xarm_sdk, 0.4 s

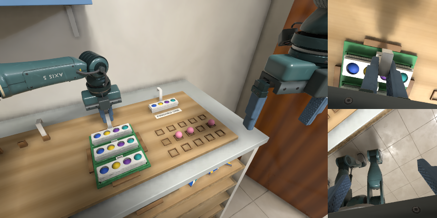R 323 -258 255, 0 0 -100, 0 -100 0, 110. L 583 139 89, 10 4 -99, 34 -94 0, 13. Base. Camera 116 -10 450, 81 -10 -58, -12 -99 0
right.set_servo_cartesian([323.3, -258.3, 255.5, -180.0, 0.0, 0.0])
right.set_gripper_position(850)
left.set_servo_cartesian([583.1, 139.5, 89.1, 180.0, -6.2, 19.6])
left.set_gripper_position(103)
base.move(0.0, 0.0, 0.0)

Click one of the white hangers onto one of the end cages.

right.set_servo_cartesian([323.5, -258.1, 255.8, -180.0, 0.0, 0.0])
left.set_servo_cartesian([583.0, 139.8, 74.3, 180.0, -6.2, 19.6])
left.set_gripper_position(66)
